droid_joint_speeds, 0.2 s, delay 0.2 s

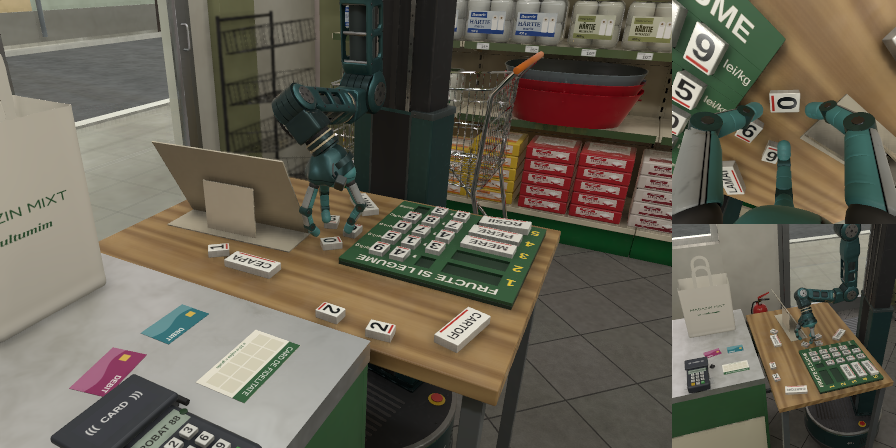R joints -9 -13 114 41 -108 87, 273 100 43, 0 0 -100, 38 -92 0, 58, tips 0 -37 153, 32 19 152, -32 19 153. Torso joints 811. Base. Camera 1018 752 500, -69 -59 -42, -65 76 0

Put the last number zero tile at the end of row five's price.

[0.00, -0.01, -0.12, -0.02, 0.10, -0.09, 0.61, 0.000, 0.000, 0.000, 0.000, 0.000, 0.000, 0.000, 0.000, 0.000, 0.000, 0.000, 0.000, 0.00]
